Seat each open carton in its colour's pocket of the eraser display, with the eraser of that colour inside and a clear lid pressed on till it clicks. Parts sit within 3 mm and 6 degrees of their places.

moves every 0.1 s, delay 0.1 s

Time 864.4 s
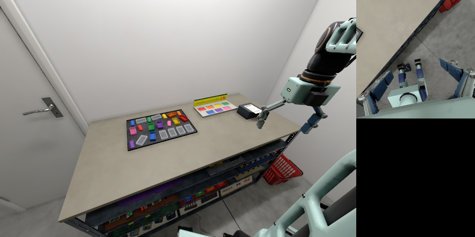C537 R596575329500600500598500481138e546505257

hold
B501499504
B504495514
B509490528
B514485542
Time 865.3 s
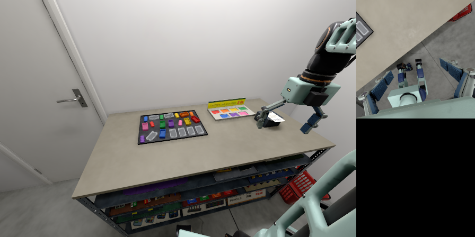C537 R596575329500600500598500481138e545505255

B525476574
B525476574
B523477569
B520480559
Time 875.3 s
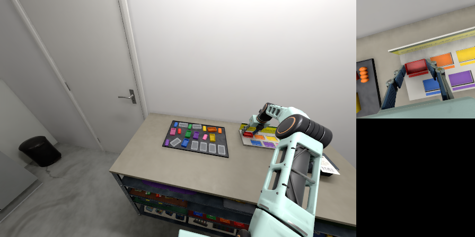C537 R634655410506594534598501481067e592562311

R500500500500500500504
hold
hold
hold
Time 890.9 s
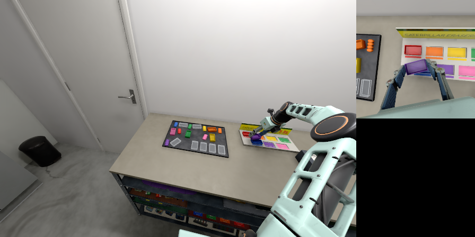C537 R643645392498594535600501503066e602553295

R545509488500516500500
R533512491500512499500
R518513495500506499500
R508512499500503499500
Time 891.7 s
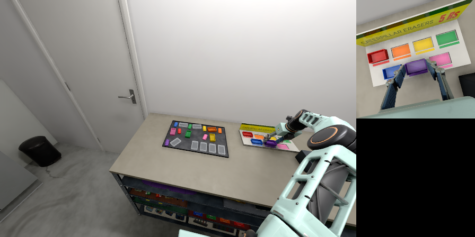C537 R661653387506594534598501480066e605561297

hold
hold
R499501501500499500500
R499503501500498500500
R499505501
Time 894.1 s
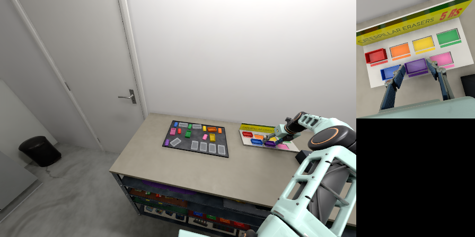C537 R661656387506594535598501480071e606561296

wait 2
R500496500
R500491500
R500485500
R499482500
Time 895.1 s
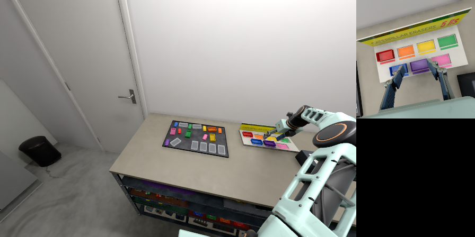C537 R656646388505593535599500486076e604554294

R449499511502486500500
R440500512502484500500
R435500513502482500500
R435500513502482501500
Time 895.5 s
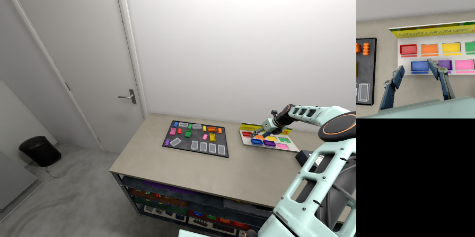C537 R631645393497592538600500509076e599546293

R435500512502482501500
R434499512502482501500
R434499513502482501500
R436500513502482501500
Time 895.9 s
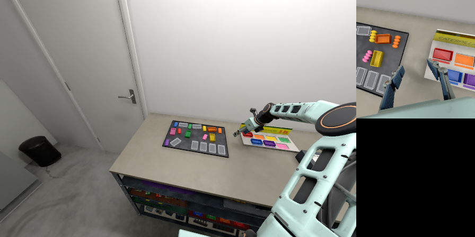C537 R603645398486591539594500535076e594542294

R435500513502482502500e495503509
R434500513502482502500e495505511
R436500512502482502500
R435500512502482502500
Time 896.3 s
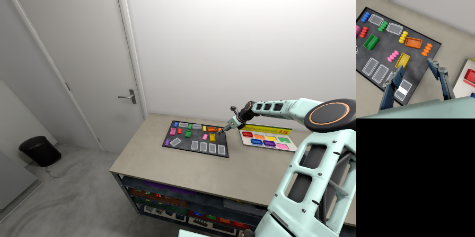C537 R575645404474590536581500559076e591544299

R434500512502482502500
R436500512502482502500
R437499512501482502500
R435499513501482502500
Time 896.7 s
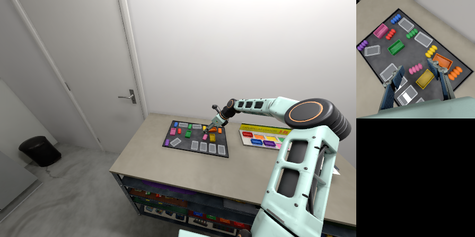C537 R546645409462588529562500579076e585548309

R436500513502483502500
R434500512502482502500
R435500512501482502500
R436501512501483502500
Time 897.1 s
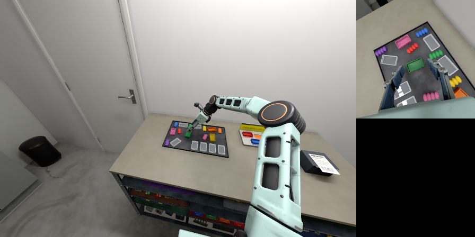C537 R518645414454587519538500592076e574557320

R440505511501484503500
R446508510501485502500
R459511508501489502500
R472511506501493501500
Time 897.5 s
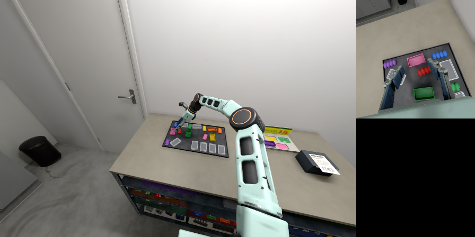C537 R496648418448585509518501598076e559570330

R487509503501497501500
R495506502501499501500
R500503501
R500501500500500500500
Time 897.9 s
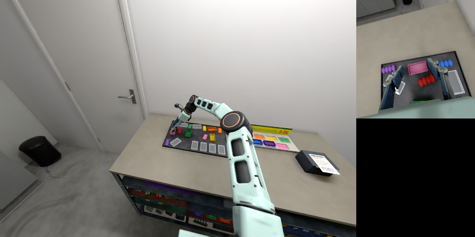C537 R492651419447584508514500599076e555573332

hold
hold
R500506501
R500512502
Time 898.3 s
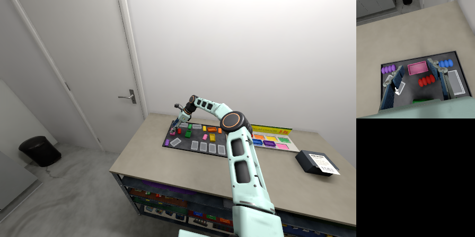C537 R492652420447585508514500599076e555574332

R500515501
R500513501500501499500
R500508500
R500504500500500500491
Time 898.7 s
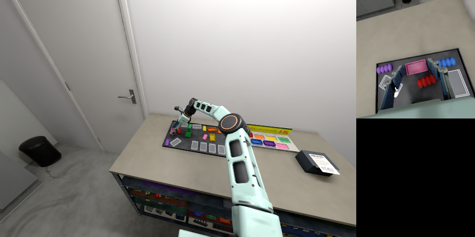C537 R492657420448585508515500599076e554577333

hold
hold
hold
hold
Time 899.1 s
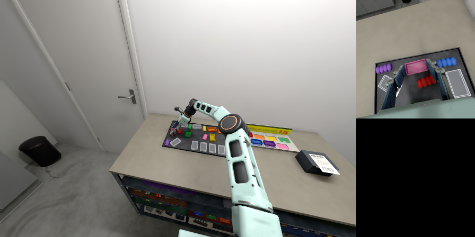C537 R492658420448585508515500599067e555577333

R499496500
R500491500
R501485500
R504482499500501500500
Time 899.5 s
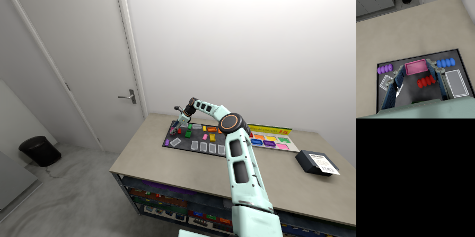C537 R492654420448585508515500599067e555575332

R513480497500504500500e516484493
R525479495500506500500
R541483492500510500500
R554489489500513500500
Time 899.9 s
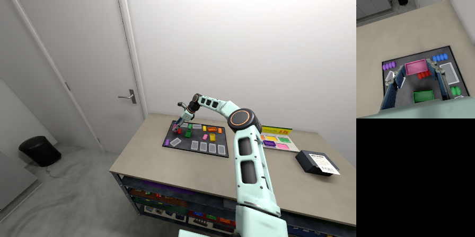C537 R502646418449585513524500597067e565565327

R564494487500515500500
R568498487499516500500
R569500487499516500500
R568500487500516501500
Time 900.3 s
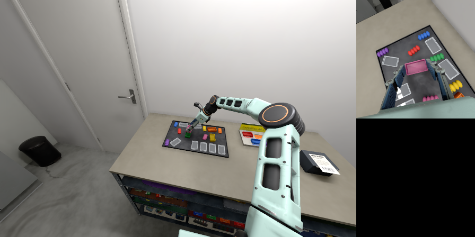C537 R531644412453585525547500588067e582554314

R568500487500516500500
R568501487499517500500
R570501487499517500500
R568500487500516500500e522494473
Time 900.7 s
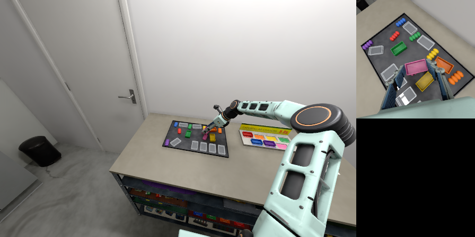C537 R561644406460585536567500574067e594549301

R569500487500517500500e520495474
R568500486499517500500e516496477
R570500487499517499500
R569500487500516499500
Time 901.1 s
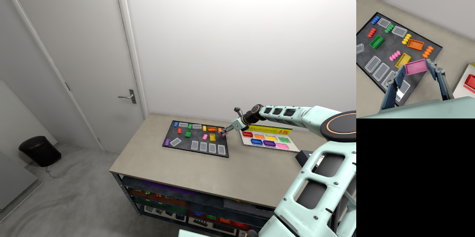C537 R591644400471585544584500555067e601547291

R568500487500516500500
R570500486500517500500
R570500487500517500500
R569500487500517500500
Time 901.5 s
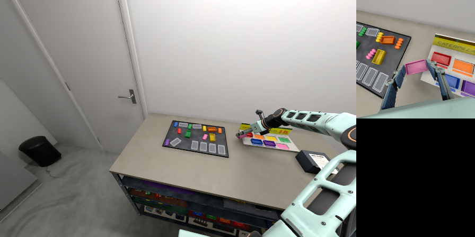C537 R621644395482585550595501532067e607548284

R569500486500517500500
R569499486500517499500
R569500486500517499500
R568500487500517500500
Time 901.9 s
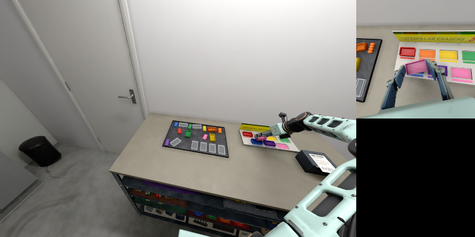C537 R651644389495585553600501508067e611553282

R567503487500517500500
R562505488500516499500
R549509491500512499500
R534512494500509499500
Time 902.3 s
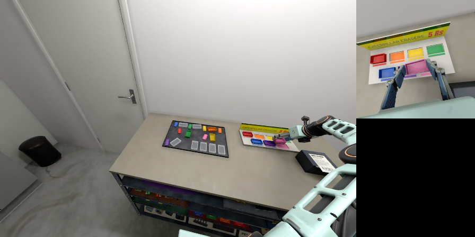C537 R677646383507585552599501486067e614563284

R520514497
R509512499500503499500
R502510500
R500507501
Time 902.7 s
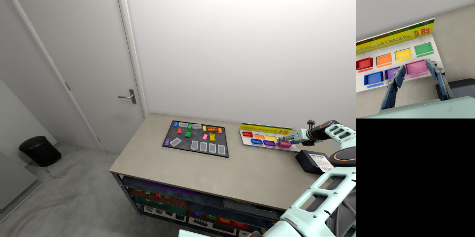C537 R682652382510585552598501481067e616568286

hold
R500501500
hold
hold
R499503500500499500500
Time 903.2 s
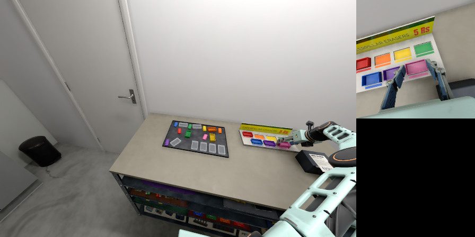C537 R682653382510585552598500480067e616569286

R499505500
R499507500
R500507500
R500505500
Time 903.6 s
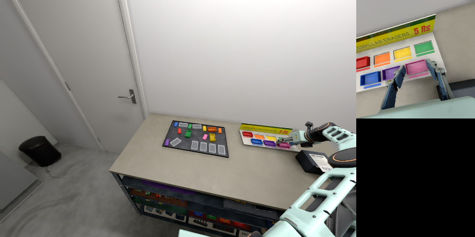C537 R682655382510585552598500481067e616570286

hold
hold
R500500500500500500504
hold
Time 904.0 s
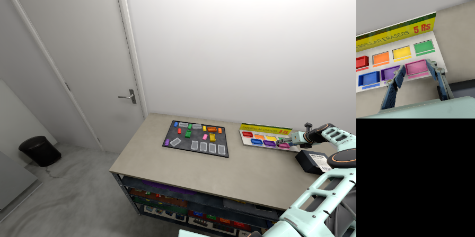C537 R682656382510585552598500481068e616570286

R500498500
R500494500
R500488500
R500483500
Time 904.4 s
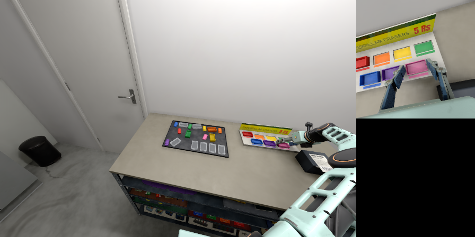C537 R682653382510585552598500481071e616569286

R497482501
R492483502
R481488504499499500466
R467494507e492475496
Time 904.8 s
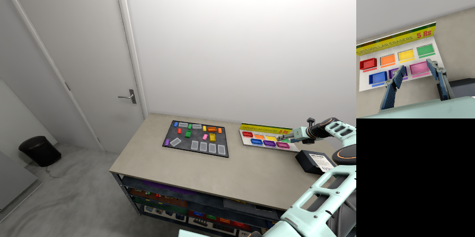C537 R678646383509585552598500482071e614562285

R452498511499498501500
R442499513498498501500
R434500514497498500500
R430500515497498500500
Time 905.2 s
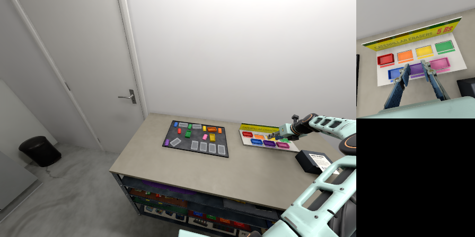C537 R654646389508586550599500484037e606549286

R430500515497498501500
R432501515497498501500
R430501515497498501500
R430500515498498501500
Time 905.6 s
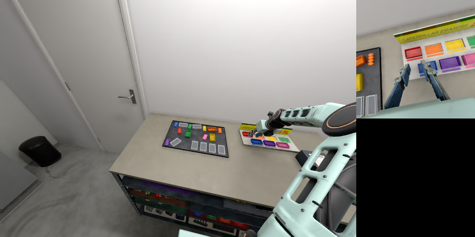C537 R624646395506588547599500487037e591538293

R432500515498497501500
R432500514497497501500
R432500514497498500500
R430500515498498500500
